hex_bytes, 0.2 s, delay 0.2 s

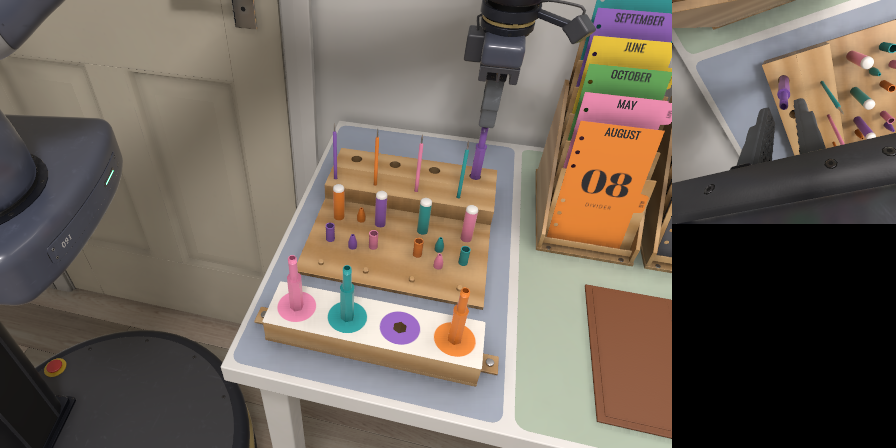R 205 399 646, -1 100 0, -26 0 -97, 23. Base. Camera 537, -1 69 73, 100 2 0

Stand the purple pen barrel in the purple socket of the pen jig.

8018008CE800800800CA8800800800
